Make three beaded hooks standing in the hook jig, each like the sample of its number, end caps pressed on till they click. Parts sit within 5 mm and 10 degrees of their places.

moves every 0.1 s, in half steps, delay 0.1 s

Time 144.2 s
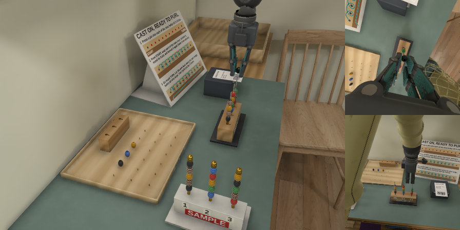C535 R553610471500600500595500468015e629465437

hold
hold
R498502498
R498504498
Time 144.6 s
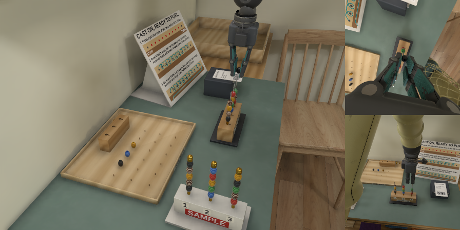C535 R553610471500600500595500468015e629465437

R498506500
R498508500
R500508498
R500508498
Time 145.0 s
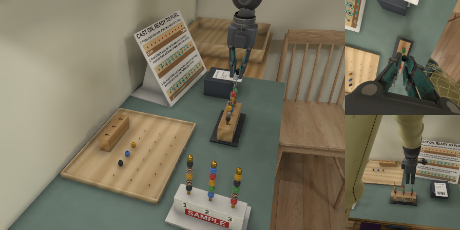C535 R552611471500600500595500468015e628466437

R500508500
R500510500
hold
hold
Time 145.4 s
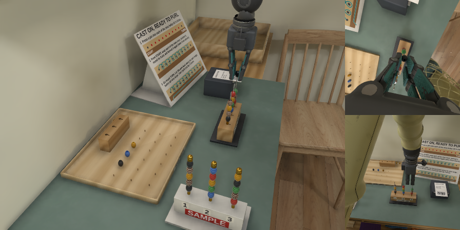C535 R552613471500600500595500468015e627467438

hold
R500514498
R500530498
R500540500
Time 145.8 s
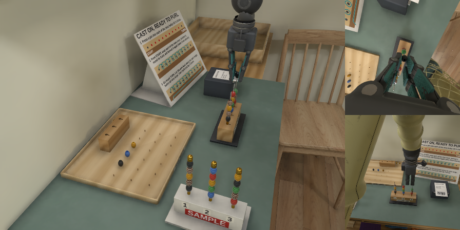C535 R553615471500600500595500468015e626467438

R500538500
R502530500e474510502
R500518498502500500511e481504498
R500508498e492502500
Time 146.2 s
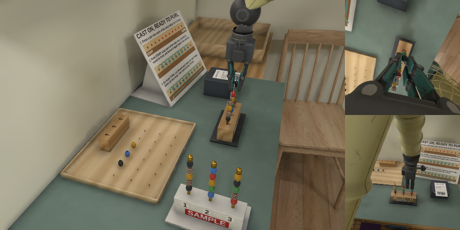C535 R553623471500600500595500468015e620470440

R502502500500500500500e500502498
Re502500500
hold
hold
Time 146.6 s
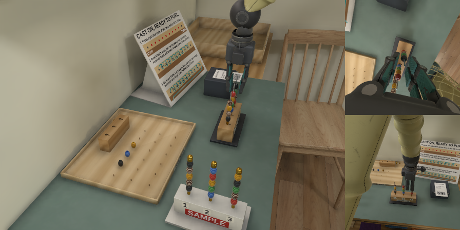C535 R553624471500600500595500468026e620471440

hold
R500478498
R500450498
R497418495
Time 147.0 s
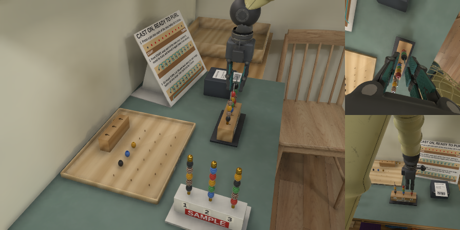C535 R553621471500600500595500468026e621470440

R490400490
R471410480
R450438468
R426478453
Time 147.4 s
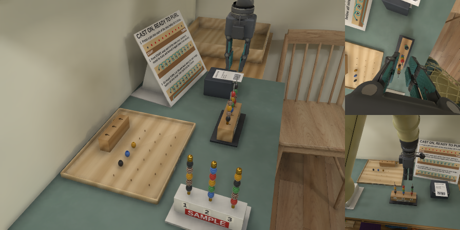C535 R548602467500600500595500468026e630463433

R406512439e423514468
R398536431e402526467
R396548429e399534471
R398552431e402540473
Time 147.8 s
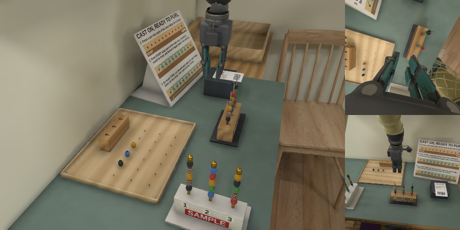C535 R528605454501600500595499468026e615465426

R399552433e403544470
R396554431
R396554429
R396554429
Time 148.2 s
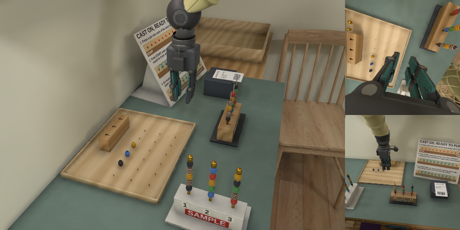C535 R506616439501600500595499468026e593475419

R396552431
R396552431
R396554431
R401552434
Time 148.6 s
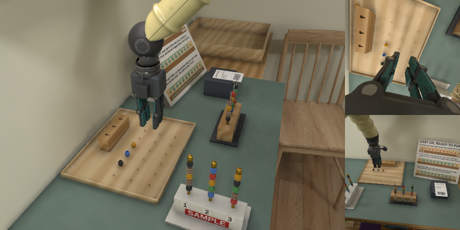C535 R483628424501600500595499468026e574489411

R408548439e433570456
R425544449
R442540460
R467534479
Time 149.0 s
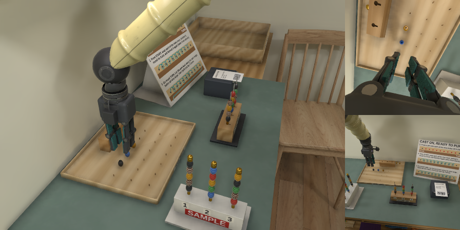C535 R464638411501600500595499468026e559504402

R487526495
R498514500
hold
R500500500500500502500
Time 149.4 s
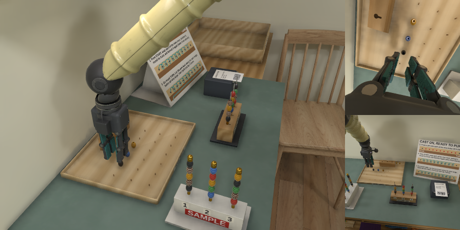C535 R462643409501600500595499468026e555510401

hold
R500502500
R500516500
R498534502
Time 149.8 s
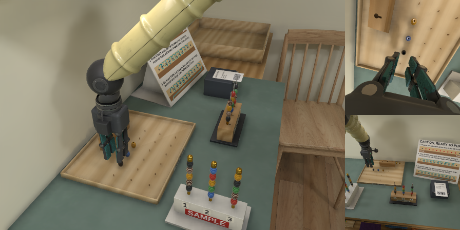C535 R461643409500600500595500468026e555510401

R498548502
R498550500
R500538498
R500522500
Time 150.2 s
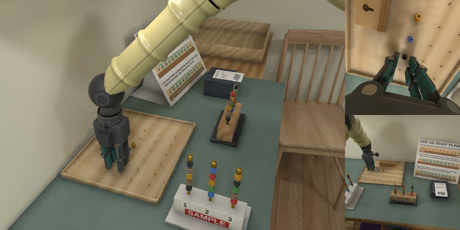C535 R461653410500600500595500468026e552516402

R502510500
hold
hold
hold
R500500500500500500484
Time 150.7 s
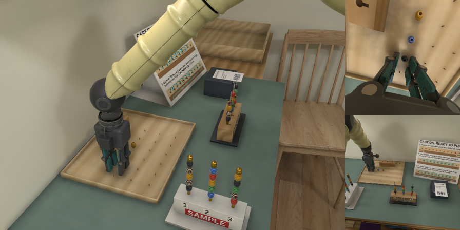C535 R461655410500600500595500468026e551518402

hold
hold
hold
R500488500
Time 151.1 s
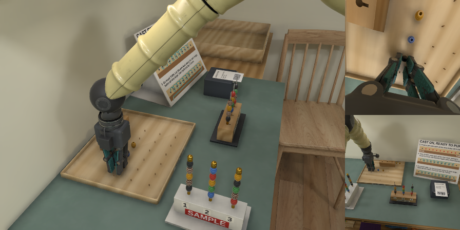C535 R461655410500600500595500468015e551518402

R500468500500500500494
R513446505500500500504
R536430514
R563422527
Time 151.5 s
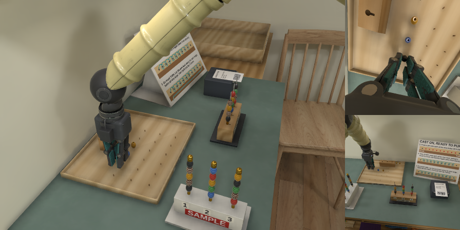C535 R463647411500600500595501468015e554513402

R586424536
R597428542
R602432543e578414519
R604434542
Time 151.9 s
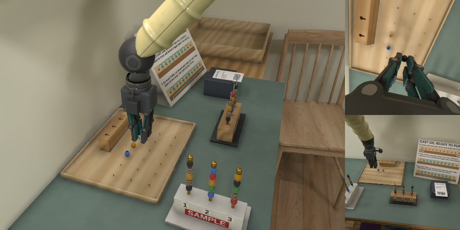C535 R482631419499600500595501468015e568494407

R604432542
R606434544
R609436545
R609442547
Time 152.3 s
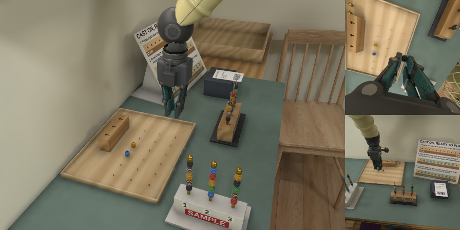C535 R505617428499600500595501468015e588476411

R611452547
R611466547
R606478544e582466517
R593492539e564476512
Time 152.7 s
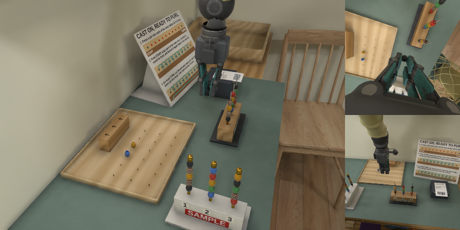C535 R529607438499600500595501468015e609464417

R575502532
R550512522
R523518511
R507516505
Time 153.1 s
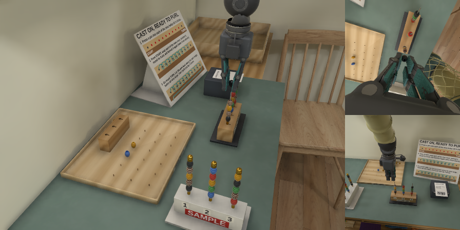C535 R544608444499600500595501468015e621461421

R500508500
hold
hold
hold
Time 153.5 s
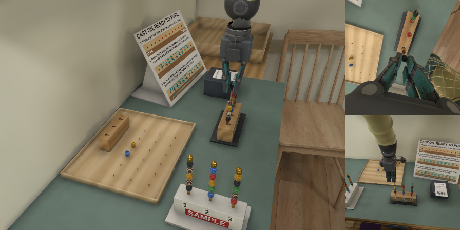C535 R544610445500600500595500468015e619461421

hold
R498502498
R498504498
R500508500
R500510500
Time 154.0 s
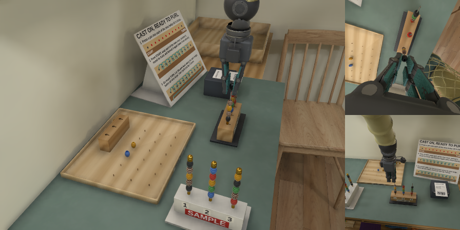C535 R544611445500600500595500468015e619462421

R500510500
R500510500
R500510500
R500508498
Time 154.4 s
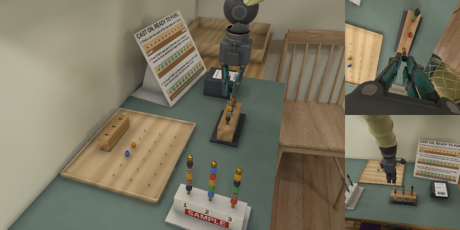C535 R544613445500600500595500468015e617463422

hold
hold
hold
R500512500
R500524500
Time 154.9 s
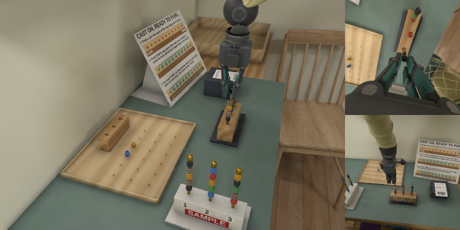C535 R543614445500600500595500468015e617463422

R500526500
R500518500500500500511
hold
hold
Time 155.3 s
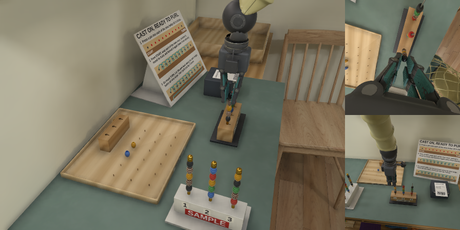C535 R543619445500600500595500468021e613465424

hold
hold
hold
R502478500
